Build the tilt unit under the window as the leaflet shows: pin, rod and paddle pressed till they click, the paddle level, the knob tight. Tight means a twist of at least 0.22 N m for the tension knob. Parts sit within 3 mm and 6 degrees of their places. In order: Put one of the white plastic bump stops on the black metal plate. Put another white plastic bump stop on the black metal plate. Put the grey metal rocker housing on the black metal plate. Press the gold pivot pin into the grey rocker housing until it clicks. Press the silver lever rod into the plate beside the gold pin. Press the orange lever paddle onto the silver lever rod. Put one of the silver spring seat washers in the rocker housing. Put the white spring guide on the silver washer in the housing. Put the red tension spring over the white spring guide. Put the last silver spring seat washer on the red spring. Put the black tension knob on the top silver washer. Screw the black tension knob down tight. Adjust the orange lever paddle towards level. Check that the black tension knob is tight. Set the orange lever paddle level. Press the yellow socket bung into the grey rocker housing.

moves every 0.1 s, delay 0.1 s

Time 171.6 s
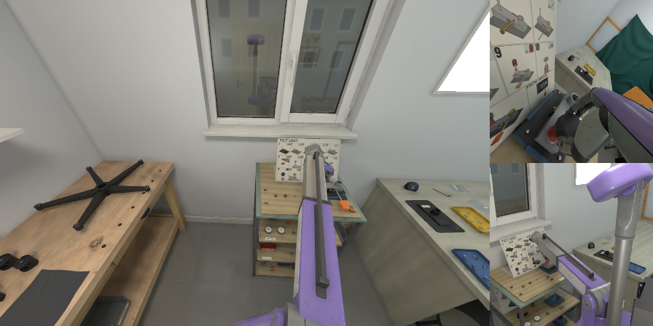C536 R619666442501600500600499500037t516520621i524572623m506573623r492529564l483531556e584617414

R498499501501492500500
R498499500501486500500
R498499500501487500500
hold
hold
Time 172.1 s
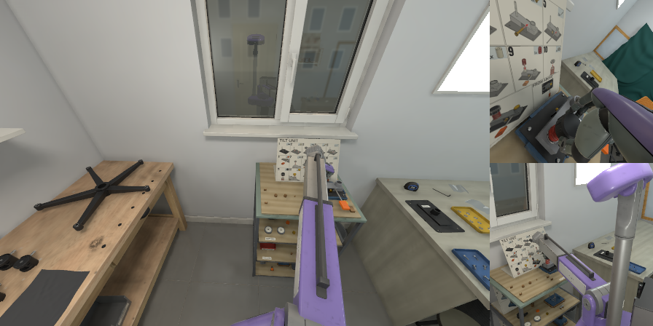C536 R619666442501600501599499513037t514521621i524572623m506573623r492529564l483531556e584617411

hold
R499499500500506500500
R499499500500513500500
R499499500500517501500
R499499499500517501500
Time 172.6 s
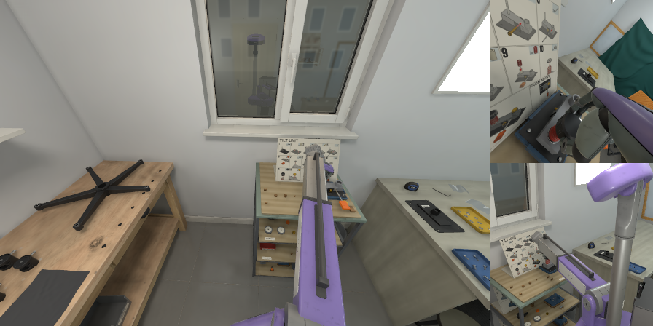C536 R619666443501600501600499502037t511521621i525572623m506574623r492529564l483531556e584617413

R499499499500511500500t506533488m500480493
R499499498499505500500
Rt511533488m499479493
hold
hold
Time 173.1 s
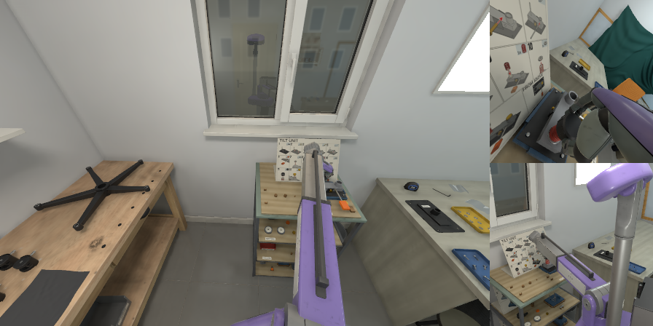C537 R620667441501600500599499490037t508521621i525571623m508574623r492529564l483531556e584618415

R499499498500507500500t511534487
R499499498500513500500
R499499498500512500500t512534487i495479495
hold
R498499498500502501500t515534487i495479494
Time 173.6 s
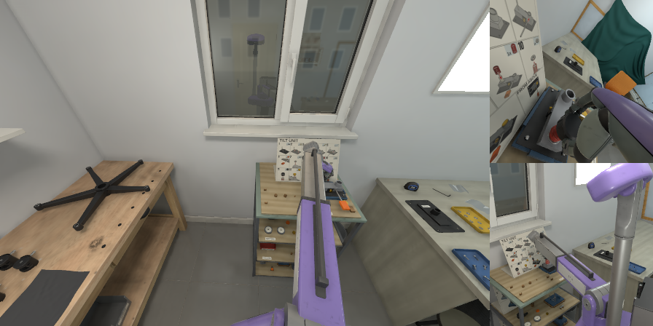C537 R620667440501600501598499479037t507521621i525571623m508575623r492529564l483531556e584618418

hold
Rt516534487
Rt513530490i497481496m498482494
R499498499t505513497i499492499m499492498r500500499
Rt499500500i500500501m500501500r500500501
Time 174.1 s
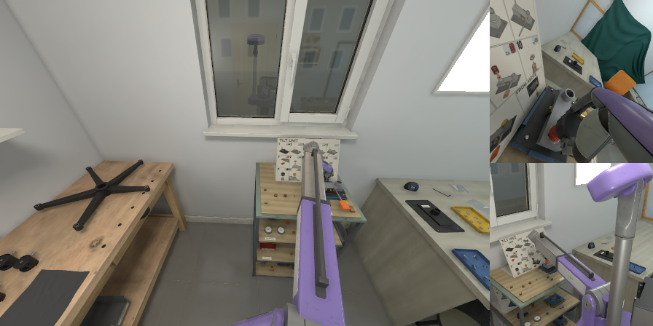C536 R619667442500600501598500478038t510521621i524572623m508575623r492529564l483531556e583617420

R499498499t499499500i500501500r499500500
Ri500500499m501501500r500500499
Rt500499500i500500499r500500499
R499498499t500498500i499501499m500501500
R499492499t502494500i499505500m500505500r500500503l500500502
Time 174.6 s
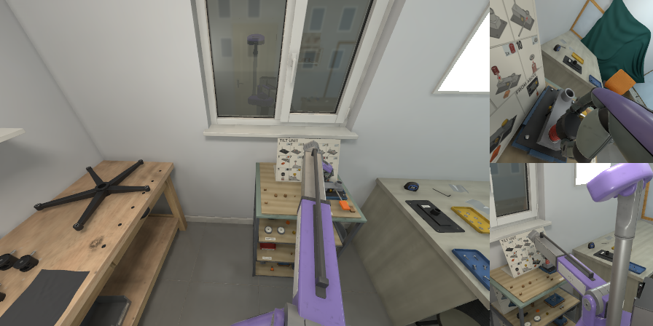C537 R620667440500600500597500478043t509519621i524576623m508578623r492529565l483531556e585618418

R500485499t504493500i499508499m499509499r500499505l500500508
R502476495500499500500t504494500i500508499m498509499r499502509l499500507
R505472490t504497501i500504500m498503500r499502507l499501510
R511479479500498500500m499499500r499501504
R517492469500497500500m500496500r500501503l500502506
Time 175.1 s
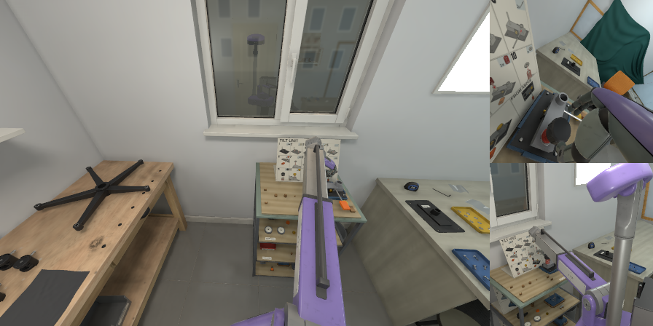C537 R621658438500600501598500479059t514512622i523584623m506586623r492530574l482531565e585611417

R523510458500495500500i500499500r500501503l500501502
R526522451500494500500l500501502
R527531448500494500500r500501502l500501502
R528534448500494500500
R525533453500494500500
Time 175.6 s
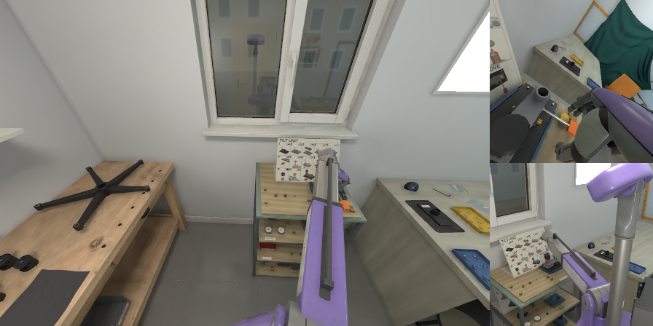C536 R632665419500600501599500487056t515512622i523583623m506583623r492531578l482532569e593615399

R522530458500495500500
R517524468
R512518478499498500500
R506510488
hold
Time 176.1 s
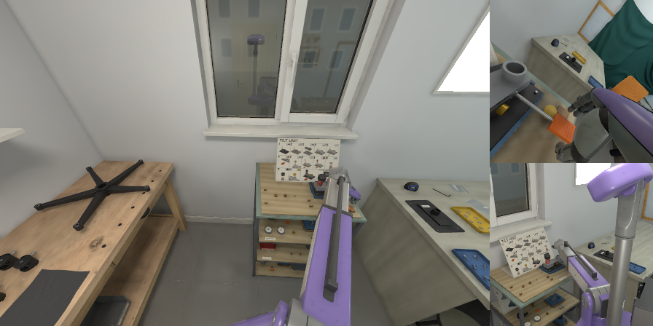C536 R640678404499600500600501493056t515512622i523583623m506583623r492532578l482533570e600627380

hold
hold
R500505500t500503500i500496500m500497500
R500510499t500505500i500494500m500495500
R500513499
R499511499m500497500
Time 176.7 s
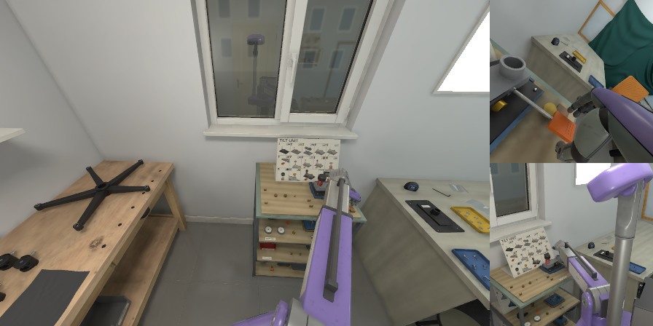C536 R641680403499600500600501493052t515514622i523580623m506581623r492532578l482533570e601629379

R499508500
R500505500t500499500m500500501
R500503500t501504499i500496500m500496500r500499499l501499500
Rt501514497i500492499m500491498r500499496l501499497
Rt502520495i499488499m500488497l502499496
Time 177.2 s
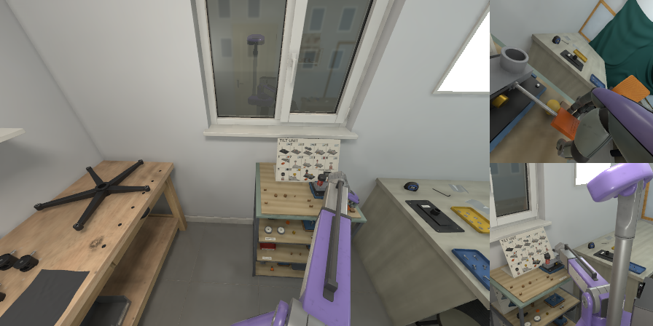C536 R641684403499600500600501493045t515517622i523577623m506578623r492532578l482533570e601633379

Rt500497500i500503500m500502500r500500501l500500501
Rt499491502
Rt500500501i500499500m500499500r500500502
Rt501511498i500493500m500493499r500499497l501500498
Rt502520495i499488499m499489498r500499496l502499496
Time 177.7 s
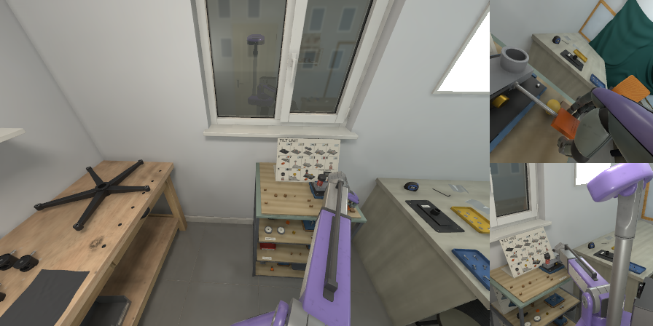C536 R641685403499600500600501493042t515520622i523577623m506577623r492531578l482532570e601633379

Rr500499496
R499499499t501515496i499490498m499489497r500499496l502499496
Rr500499496l501499496
R498499499r500499496
R496499499r500499496l501500496
